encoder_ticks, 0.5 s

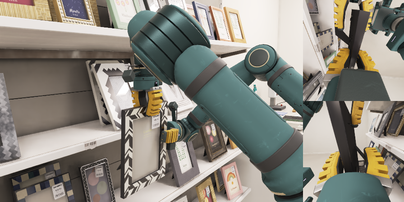R joints 3 42 1 101 78 84 34, 553 -5 1168, -6 99 15, 100 5 9, 48. L joints 8 37 53 81 -43 92 -42, 542 46 1244, -1 0 -100, -100 0 1, 11. Torso joints 146. Camera 51 633 1376, 62 -77 -13, -78 -63 -2
2083,2522,2063,3192,2934,2998,2437,48,2136,2468,2654,2964,1559,3095,1568,11,146

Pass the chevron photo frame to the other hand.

2067,2523,2071,3199,2949,2978,2432,47,2136,2467,2655,2964,1559,3095,1568,5,146
